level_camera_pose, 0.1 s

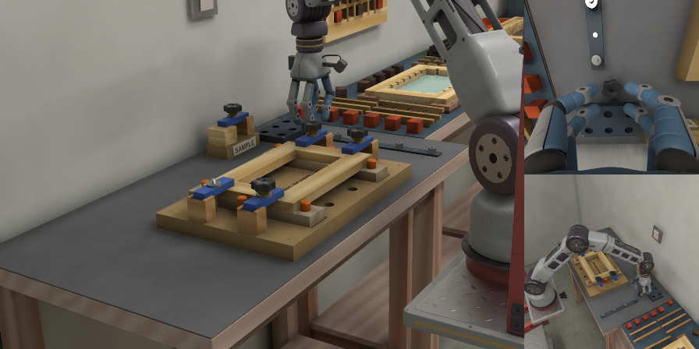R 88 505 1766, 0 100 0, -56 0 -83, 36, tips 18 -26 147, 18 26 147, -18 26 147, -18 -26 146. Base. Camera 531, -2 34 94, 100 5 0
R522626692500600500444500417036t500500500i500500500m500500500r500500500 B500500500

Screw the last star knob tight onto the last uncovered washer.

R522627692500600500445500417036t500499500
